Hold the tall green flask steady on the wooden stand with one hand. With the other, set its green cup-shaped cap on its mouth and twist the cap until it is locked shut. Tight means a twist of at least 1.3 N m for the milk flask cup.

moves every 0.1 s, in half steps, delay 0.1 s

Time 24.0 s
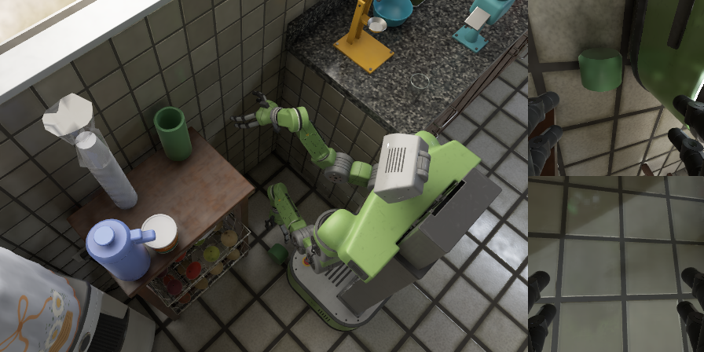C565 R494834479429550550443500418125t518429646i518570646m482570646r482430646e585862432 L535983405508589456569463438108t518562647i518438647m482438647r482562647e556893369

L502506499e499506502
hold
hold
hold
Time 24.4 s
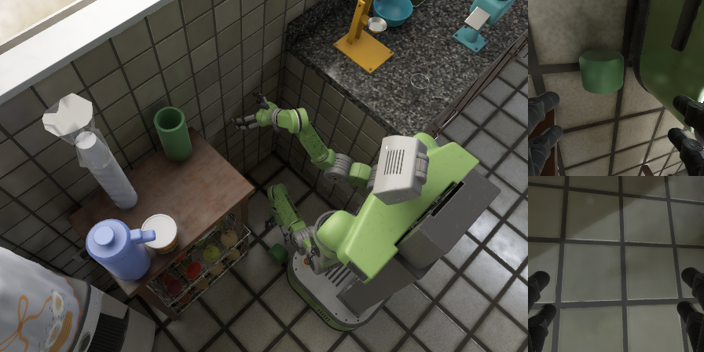C565 R494836479429550550443500418125t518429646i518570646m482570646r482430646e585863432 L535985405508589456569463438108t518562647i518438647m482438647r482562647e556895369

hold
R502504499 L500502500
R502516499e501516502 L500514500e499514502
R502532499e501532502 L500532500e499530502
R500548500e502546499 L499548498e499540504
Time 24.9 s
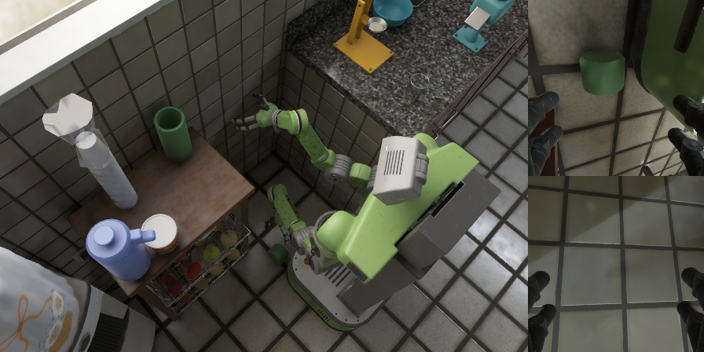C565 R494839479429550550443500418125t518429646i518570646m482570646r482430646e586867432 L535988405508589456569463438108t518562647i518438647m482438647r482562647e556898369

R500546500e502546499 L500548500e499540504
R501542498e502544499 L500544500e499540502
R501538498e500542500 L502540499e500542500
R502538499e501542502 L502540499e500542500
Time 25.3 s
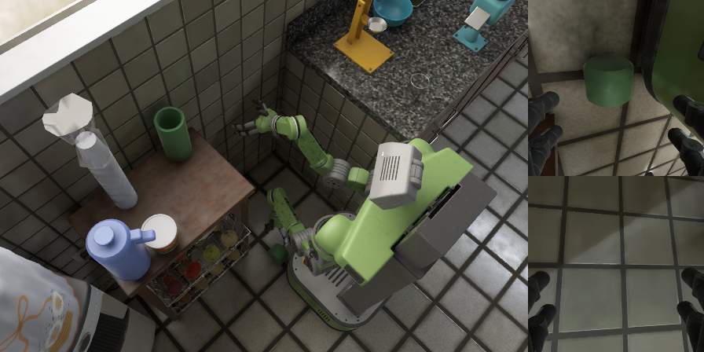C565 R494849479429550550443500418125t518429646i518570646m482570646r482430646e586876432 L535998405508589456569463438108t518562647i518438647m482438647r482562647e555906370

R502538499e501540502 L502538499e499542498
R502528499e497534503 L500528500e501540496
L499514498e501528496
Le499510498
